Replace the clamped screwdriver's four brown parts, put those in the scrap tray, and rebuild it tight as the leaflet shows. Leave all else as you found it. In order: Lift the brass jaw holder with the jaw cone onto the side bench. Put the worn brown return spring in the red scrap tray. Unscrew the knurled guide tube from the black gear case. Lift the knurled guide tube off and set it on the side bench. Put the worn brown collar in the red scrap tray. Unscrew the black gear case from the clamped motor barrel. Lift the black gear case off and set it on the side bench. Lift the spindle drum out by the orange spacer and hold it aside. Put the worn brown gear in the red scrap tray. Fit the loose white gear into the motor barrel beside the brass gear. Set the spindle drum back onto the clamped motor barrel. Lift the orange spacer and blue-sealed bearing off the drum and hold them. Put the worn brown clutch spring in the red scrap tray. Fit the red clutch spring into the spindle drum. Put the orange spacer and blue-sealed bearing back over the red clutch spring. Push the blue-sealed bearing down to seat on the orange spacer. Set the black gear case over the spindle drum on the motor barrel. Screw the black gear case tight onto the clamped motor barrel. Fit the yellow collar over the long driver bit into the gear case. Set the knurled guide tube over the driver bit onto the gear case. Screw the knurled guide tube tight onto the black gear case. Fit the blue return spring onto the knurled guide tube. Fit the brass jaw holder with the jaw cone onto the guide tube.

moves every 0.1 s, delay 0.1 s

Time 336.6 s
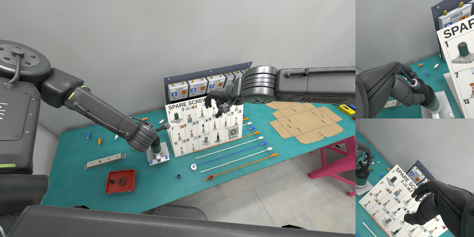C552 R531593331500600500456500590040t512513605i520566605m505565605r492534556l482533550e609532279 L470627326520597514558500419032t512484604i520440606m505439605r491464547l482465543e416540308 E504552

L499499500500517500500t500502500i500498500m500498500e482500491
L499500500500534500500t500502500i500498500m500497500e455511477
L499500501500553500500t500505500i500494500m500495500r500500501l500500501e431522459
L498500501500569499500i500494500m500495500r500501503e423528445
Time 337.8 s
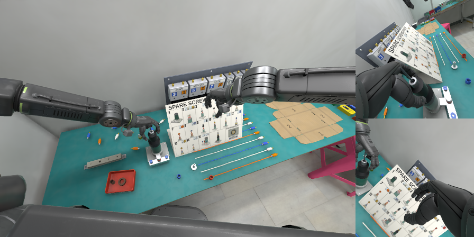C553 R531593331500600500456500590040t512513605i520566605m505565605r492534556l482533550e609532279 L470627326514597481423499436046t513490604i520431606m506432605r491466554l482467549e393539292 E504552

L501499499500536500500r500501501
L502499499500551499500
L503498499499565499500e522537522
L505498498499574498500
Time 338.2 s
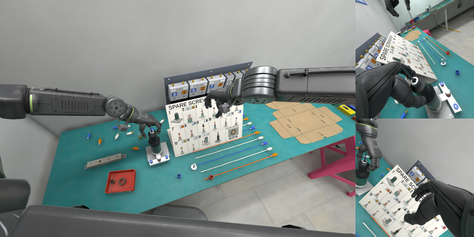C552 R532593331500600500456500590040t512513605i520566605m505565605r492534556l482533550e610532280 L470628327504597477404498471046t513490604i520432606m506432605r491466556l482467550e394551294 E504552

L506497497499579498500e551515539
L506498496499581498500e560508540
L505498495499581499500e571492541
L505498495500582499500e582471537
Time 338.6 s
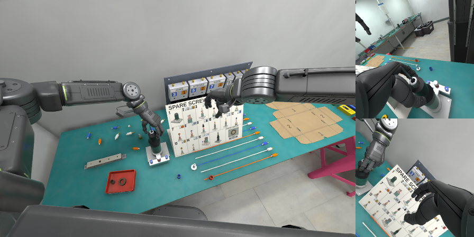C553 R531593331500600500456500590040t512513605i520566605m505565605r492534556l482533550e609532279 L470627326489597479409499542046t513490604i520432606m506432605r491466556l482467550e405555303 E504552

L503498496500582500500e595450531
L501498497501581501500e598443520
L498497498501581502500e589450509
L496497498502581502500e570460500
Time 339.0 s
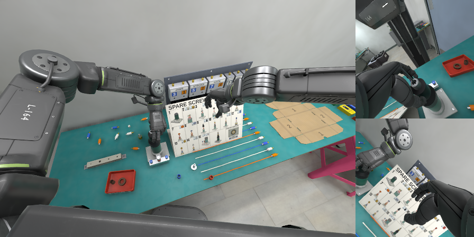C553 R531593331500600500456500590040t512513605i520566605m505565605r492534556l482533550e609531279 L472628325479598494475501597046t513490604i520432606m506432605r491466556l482467550e431544313 E504552

L494497497501581502500e552468495
L493498497501581502500e538473493
L494499498501564502500e526479493
L496499499501541501500
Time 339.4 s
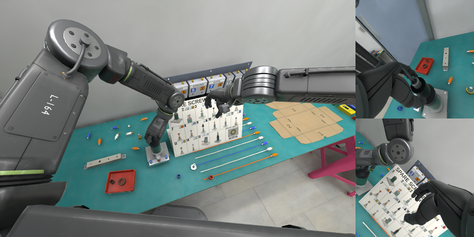C552 R531593331500600500456500590040t512513605i520566605m505565605r492534556l482533550e609532279 L471627325483597515565500576046t513490604i520432606m506432605r491466556l482467550e451531313 E504552

hold
hold
hold
hold
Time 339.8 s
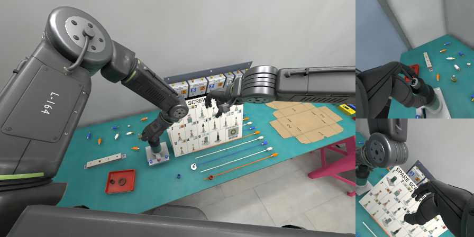C552 R531592331500600500456500590040t512513605i520566605m505565605r492534556l482533550e609531279 L471627325487597519582500557046t513490604i520432606m506432605r491466556l482467550e453529312 E504552

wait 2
L499499500500499500500t500496500i500504500m500504500
L499500500500498500500t500495500i500505500m500505500
L499500500500495500500t500495500i500506500m500505500
L499500499500492500500t500496500i500506500m500505500
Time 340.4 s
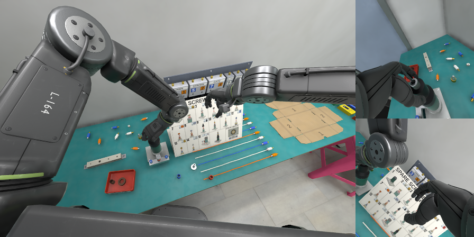C552 R531592331500600500456500590040t512513605i520566605m505565605r492534556l482533550e609531279 L470627325486597519582500558038t513486604i520436606m506436605r491466556l482467550e452529312 E504552

L500499499500488500500t500496500i500506500m500505500
L500499500500480500500t500496500i500502500m499500500
L501499501500463500500t500498500i499503499m500502499e490512504
L501500501500444500500t501494499i499506498m500505498r500500499l501500499
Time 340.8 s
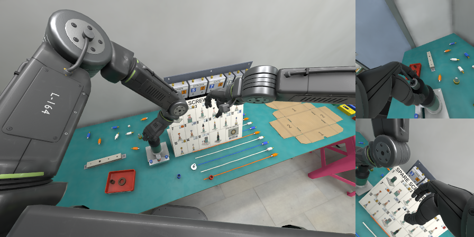C552 R531592331500600500456500590040t512513605i520566605m505565605r492534556l482533550e609531279 L471627326483597517572500570033t512484605i521439606m505437606r491466556l482467550e451531313 E504552

L501500502500430500500t502489498i498509498m500508498r500500497l501500498
L501499502500423500500t502488497m499508498
L500499503500421500500r500500497l501500498e443528500
L499499503500420499500m500507498l501500498e428531493
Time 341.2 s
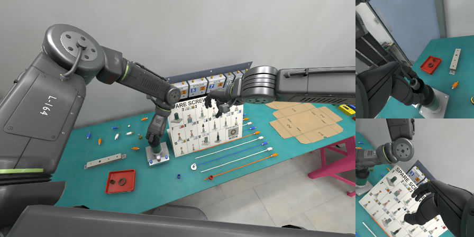C552 R531593331500600500456500590040t512513605i520566605m505565605r492534556l482533550e609532279 L471627326476597502507499600031t512482604i520439606m505439605r491466553l482467548e439538314 E504552

L498499503499420499500i499509498r500500498e419535485
L497499503499419499500r500500498l500500498e414538475
L497499503499419500500e414535465
L496499503499419500500t501488498r500500498l500500498
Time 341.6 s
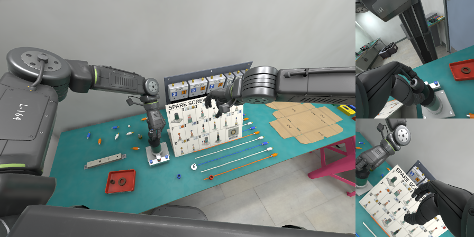C552 R532593331500600500456500590040t512513605i520566605m505565605r492534556l482533550e609532279 L471627326483597483429500570031t513483604i521440605m506439605r492467551l482467546e413549308 E504552

L495498502500419500500
L495499501500420499500e443498456
L496499500500427499500r500499499l500499499e455493461
L496499500501435499500e468488469
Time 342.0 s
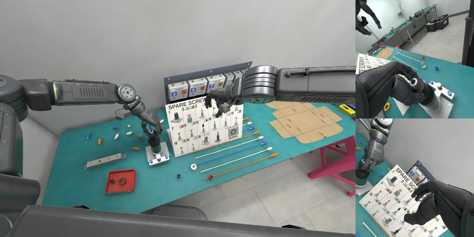C552 R531593331499600500456500590040t512513605i520566605m505565605r492534556l482533550e609531280 L470627327500597476400498491031t513482604i521439605m506438605r492467549l482467544e394550295 E504552

L497499499501445498500e481489479
L499499497500452498500e484501482
Re500500500 L500499496500455498500t498489498i497510498r500499499l500499499e482521479
L499500496500447499500e482545475
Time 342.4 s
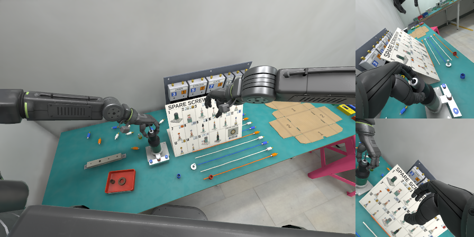C552 R531593332499600500456500590040t512513605i520566605m505565605r492534556l482533550e609532280 L470627327513597480420498440031t515482604i522439605m506439605r492466548l482466544e389548289 E504552

L498500497501436500500e492547485
L497499498503425500500t503489497r500499499l500499500e506541502
L498498498504423500500
L499498498504434499500e530523530
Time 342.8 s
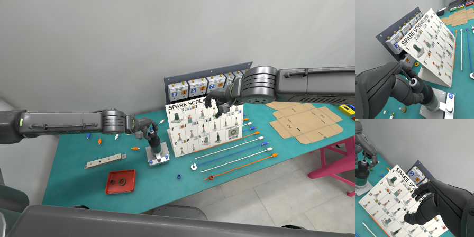C552 R531593331500600500456500590040t512513605i520566605m505565605r492534556l482533550e609531279 L470627325522597492480497402031t512482604i521439605m506438605r492465547l482465543e387563285 E504552

L502498498503450499500e537498540
L502499498502463499500e548459550
Re499500501 L501499498501470500500e558433553
L499498498501472501500e566424548
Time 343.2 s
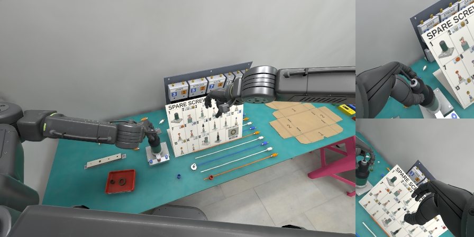C552 R532593331500600500456500590040t512513605i520566605m505565605r492534556l482533550e609531279 L471627325525597508534499406031t510483604i520440605m505439605r492464547l481465543e399557298 E504552

L498498498500474503500t505488498e566435537
L498498499500481503500e551455523
hold
L498498499500495501500
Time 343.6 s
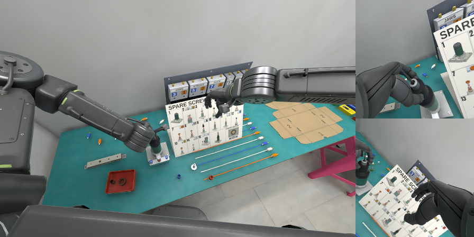C552 R531593331500600500456500590040t512513605i520566605m505565605r492534556l482533550e609531279 L470627325521597514557499418031t511483604i520440605m505439605r492464547l481465543e415541308 E504552

hold
L499499499
hold
Lt503490499i499506499m500503499
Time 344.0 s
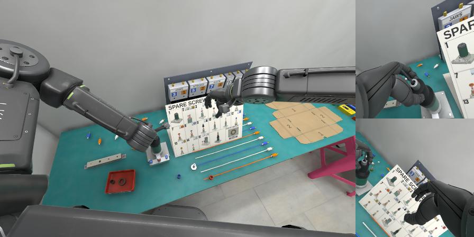C552 R531593331500600500456500590040t512513605i520566605m505565605r492534556l482533550e609531279 L470627326520597514559499419031t512484604i520440605m505440605r492464547l481465543e416540308 E504552

L499499499500503501500t501497500i500502500m500501500
L499499499500506501500t500501500i500499500m500499500
L499499499501511500500t500501500i500499500m500499500
L499499500500518500500t500501500i500498500m500498500e480502490
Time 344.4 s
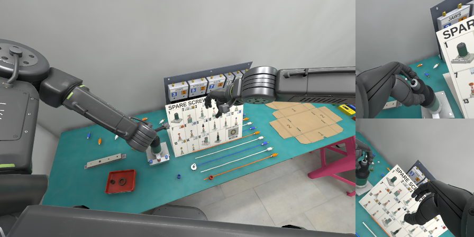C552 R531593331500600500456500590040t512513605i520566605m505565605r492534556l482533550e609531279 L470627326520597513556500417034t512485604i521439606m505439605r492464547l481465543e415539308 E504552

L499499500500536499500t500502500i500497500m500497500e451513474
L499500501500555500500t500505500i500493500m500494500r500501501l500501501e429523457
L498500501500570500500t500505500r500502503l500500502e422530444
L497499502501577500500t500503500r500501505l500501503e435522446
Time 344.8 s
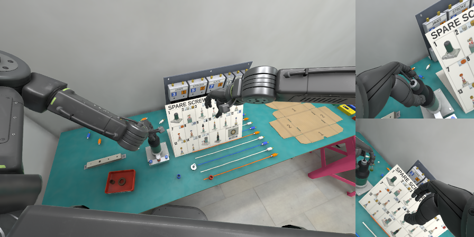C552 R531593331499600500456500590040t512513605i520566605m505565605r492534556l482533550e609531279 L470627326524597503520498402042t512489604i521434606m505434605r492465548l481465543e398544298 E504552

L497498502502577499500l501503504e460506462
L501497502502571497500i499499500m500499500r500500502l501502504e492480489
L503495504503556496500r500500502l500500502e514465508
L503494506503540496500t500499500l500500502e520468514
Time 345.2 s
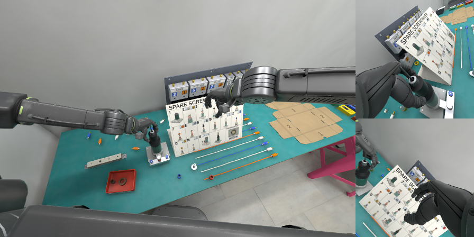C552 R532593331500600500456500590040t512513605i520566605m505565605r492534556l482533550e610531280 L470628325518597485450496413046t512491604i520431606m505432605r492466552l482468547e390545290 E504552

L501495507503528497500r500500502e513486510
L501497505503524498500e500511502
L501498502501525499500r500500502l500500501e493530498
L501499499500538500500
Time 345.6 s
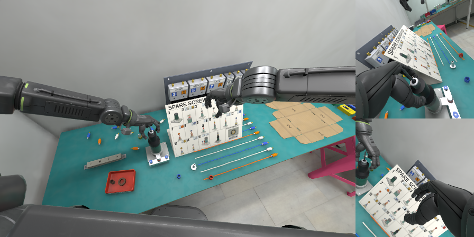C552 R531593331500600500456500590040t512513605i520566605m505565605r492534556l482533550e609531279 L470627327513597481419499441046t512490604i520431606m505431605r492466554l482468549e393541292 E504552

L502499498500552500500
L503498498500566499500e521537521
L505498498499575498500
L506497497499579497500e554515541
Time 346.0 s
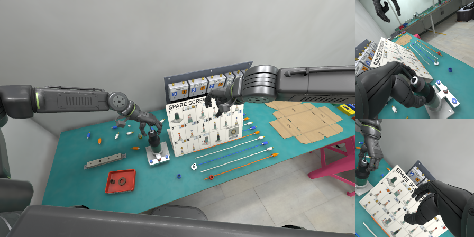C552 R532592331500600500456500590040t512513605i520566605m505565605r492534556l482533550e609531279 L470627327499597477400498492046t512490604i520431606m505431605r492466555l482467550e397553297 E504552

Re500503501 L506498496499581498500e564506541
L505498496499581499500e572490541
L504499495500582500500e584468537
L503498496500582501500e596450530
